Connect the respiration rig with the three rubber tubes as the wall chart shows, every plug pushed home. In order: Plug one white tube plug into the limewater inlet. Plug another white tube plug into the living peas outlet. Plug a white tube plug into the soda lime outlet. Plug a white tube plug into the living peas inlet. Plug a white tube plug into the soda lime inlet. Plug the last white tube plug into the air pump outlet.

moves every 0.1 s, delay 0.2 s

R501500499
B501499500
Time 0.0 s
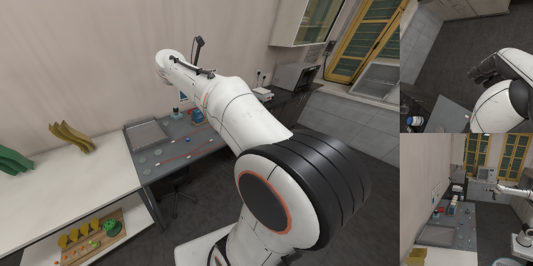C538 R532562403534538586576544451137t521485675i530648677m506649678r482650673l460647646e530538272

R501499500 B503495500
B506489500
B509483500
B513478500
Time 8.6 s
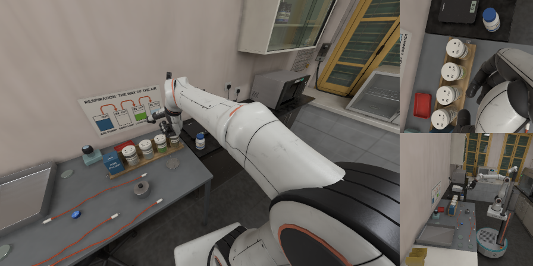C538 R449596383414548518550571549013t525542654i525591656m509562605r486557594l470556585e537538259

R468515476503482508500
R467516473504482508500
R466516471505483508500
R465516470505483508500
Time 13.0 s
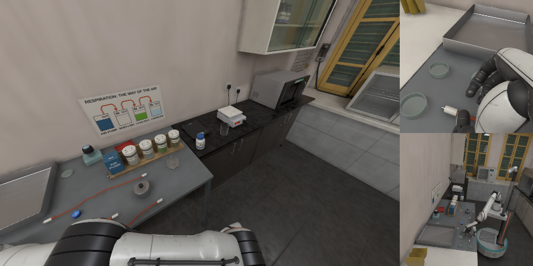C538 R313677259461588474445500583014t525542654i525591656m509562606r486557594l470556585e456582260

R494515495501502500500
R498512498501501500500
R500508499
R501503500
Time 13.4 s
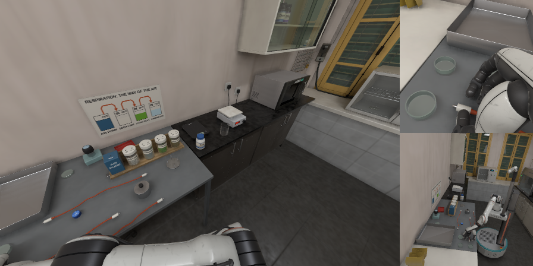C538 R309683256462589476448500585014t525542654i525591656m509562606r486557594l470556585e452590258

hold
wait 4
R502499501
hold
hold
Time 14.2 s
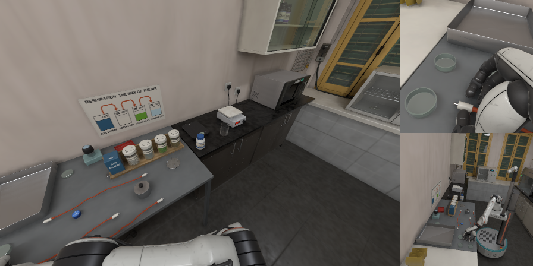C538 R309685256462589477448500585014t525542654i525591656m509562606r486557594l470556585e452591258

hold
hold
R501501500
R501503500
R501499500
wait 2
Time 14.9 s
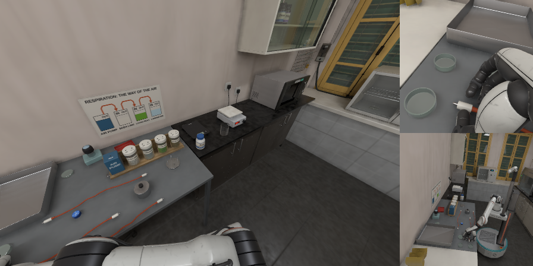C538 R309685256461589477448500585014t525542654i525591656m509562606r486557594l470556585e451591258

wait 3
Rt500502501i500498501
R503500500t499505501i500496501
R505500499i500495500
R504501499i500495500
Rt500502500i501495500
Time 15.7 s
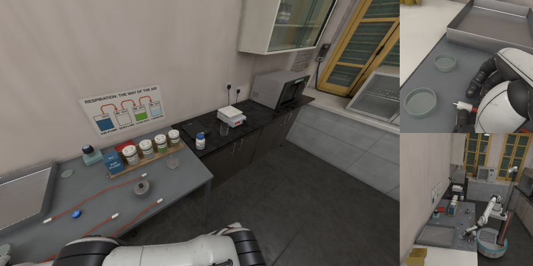C538 R310684256461589477448500585009t525545655i525589657m509562606r486557594l470556585e452590258

Ri501495500
Rt500502500i501495500
R501501501t499503500i500495500
Rt499503500i500495500
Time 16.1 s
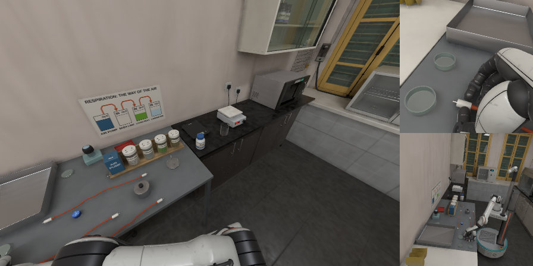C538 R310685256462589477448500585003t525548655i526583657m509562605r486557594l470556585e452590258

Rt499499500i500499500
Rt500506497i501494496m500500498r500500498l500500498
Rt502514493i503487492m500500495r500500496l501500496
Rt502520490i504481488r500500496
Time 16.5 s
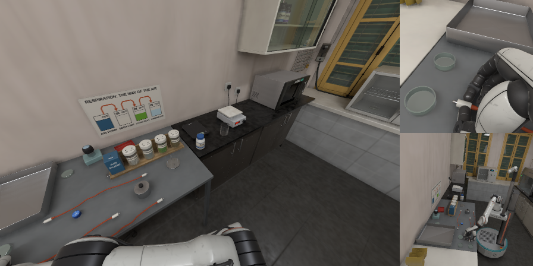C538 R310684256462589477448500585000t525549655i526580657m509562605r486557594l470556585e452590258

Rm500500495r500500496l501501496
Rt502520491i503482490m500500495r500500496l501501496
Rr500500496
Rm500500496r500501496l500501497
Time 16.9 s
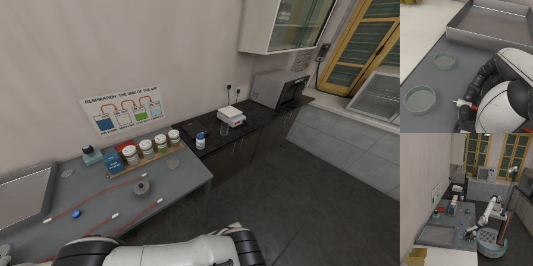C538 R310685256462589477448500585000t525551653i526578655m509562599r486557589l470556580e452590258

R501499501t502520490m500500496r500501496l500501497
R502487503504502501500
R504472506509505501500m500500496r499501496l500501497
R509460510513507500500t502518491i503483490m500501496l500501497
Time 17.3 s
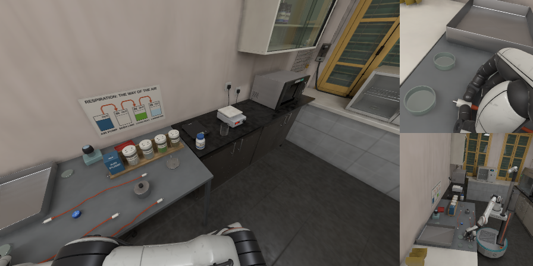C538 R310685256462589477448500585000t525551654i527578656m509562594r486558585l470558576e452590258

R514459516516508499500t502520490i503482489r499501497
R517462521517509500500m500502498r500502498l500501498
R519466524518510499500
R519470525517510499500r500502499
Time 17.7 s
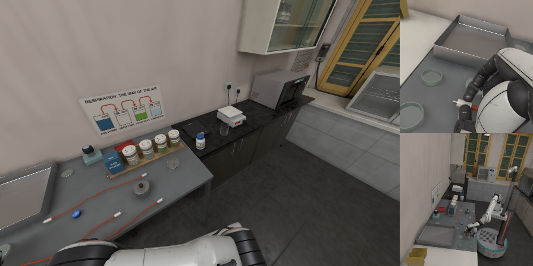C538 R314669263460592500457482589000t525551654i527578656m509563589r486559580l469559573e456583254

R520472526518510500500
R521473526518510500500
R520474525518510500500
R519474525518509500500
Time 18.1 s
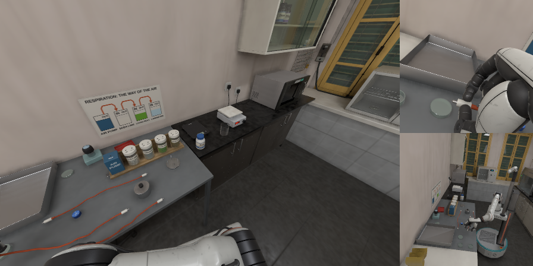C538 R322658274462589524468463587000t525551654i528578656m509564589r486560579l469560572e458581253

R519475525519509501500
R519475525519508501500
R519478525519508500500
R521478527519507500500
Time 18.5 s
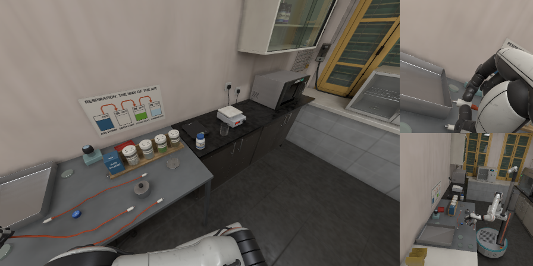C538 R331645288466577554481438576000t525551654i528578656m509564589r486561579l469560572e459579252

R524479529519506498500t503520489
R529478532519505495500
R533479533518504493500
R538481534516502491500
